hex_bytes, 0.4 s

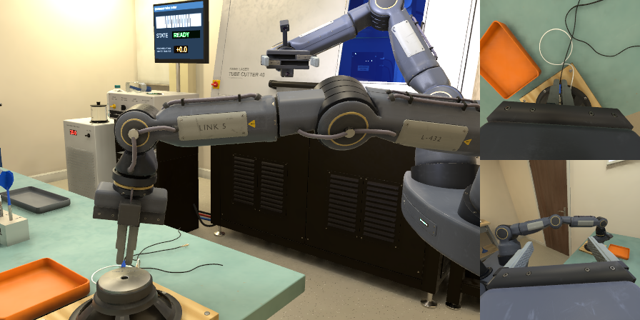R 125 -3 1090, 0 7 -100, -100 -1 0, 110. L -190 321 685, -17 98 5, 97 16 17, 3. Camera 389, 0 22 98, 100 -1 0

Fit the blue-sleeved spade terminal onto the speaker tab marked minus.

8008008018008008000007F28088027E27FE81BFF2
